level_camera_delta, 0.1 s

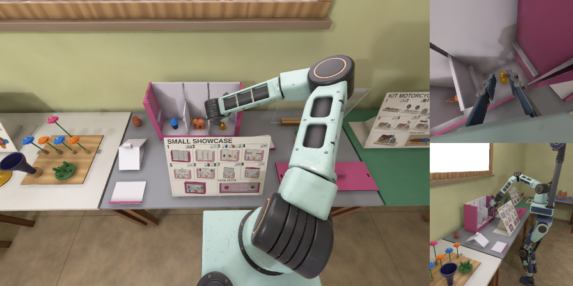R 38 676 612, 14 80 58, 97 -1 -23, 32. Base. Camera 810, 0 83 56, 100 0 0

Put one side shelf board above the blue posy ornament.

R494461481500487500500 B500500500
